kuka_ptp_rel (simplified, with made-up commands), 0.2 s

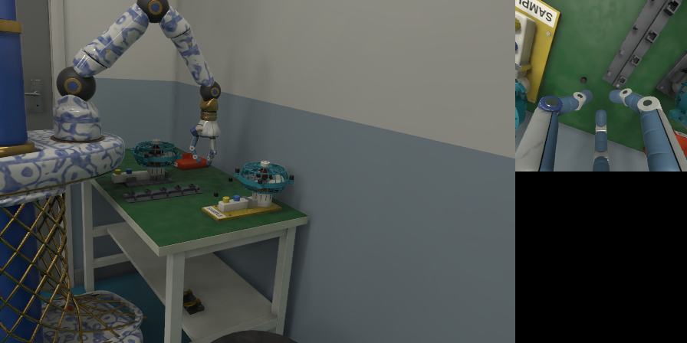R joints 44 36 13 112 -14 34 -90, 418 -231 133, -1 1 -100, 36 93 0, 30, tips 0 -23 146, 20 11 146, -20 11 147. Torso joints 571. Base. Camera -678 -1179 509, 81 53 -27, 57 -82 9

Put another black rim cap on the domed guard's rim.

PTP_REL {A1 0.27, A2 7.12, A3 -2.01, A4 -4.43, A5 -0.11, A6 -3.11, A7 1.87}
GRIP(30.0)
